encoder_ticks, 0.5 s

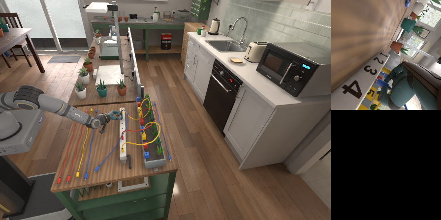R joints 22 65 24 87 -70 -42 -57, 658 98 859, 93 7 -35, -6 100 4, 1, tips 13 29 90, 15 47 92, 6 38 53. Torso joints 564. Base. Camera 696 -763 1595, 22 75 -63, 97 -24 6
2295,2788,2323,3040,1251,1570,1402,1,13,29,90,15,47,92,6,38,53,564,0,0,2048

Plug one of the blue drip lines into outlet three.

2289,2818,2316,3018,1249,1565,1396,0,18,51,75,20,25,75,6,38,53,563,0,0,2048
